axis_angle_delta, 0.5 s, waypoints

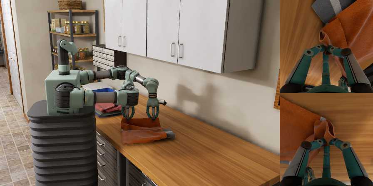R 418 132 81, 0 0 -100, 13 99 0, 7, tips 0 -9 146, 8 7 147, -12 8 146. L 596 105 82, 3 -9 -100, -12 -99 9, 6, tips 0 9 146, 8 -5 148, -11 -9 145. Base. Camera 243 -1589 765, 14 95 -28, 99 -15 1

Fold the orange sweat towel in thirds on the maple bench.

right position: -0.7 -4.4 4.0; rotation: 0.99 -0.16 0.00 15.2; gripper: 1.5; thumb: 0.0 2.1 -1.3; index: -2.5 -1.7 -2.0; middle: 2.5 -1.6 -1.9
left position: -0.6 -3.9 4.2; rotation: 0.94 -0.34 0.06 16.6; gripper: 1.7; thumb: 0.0 -2.2 -1.4; index: -2.8 1.7 -2.3; middle: 2.2 1.5 -1.7
base: 0.0 0.0 0.0
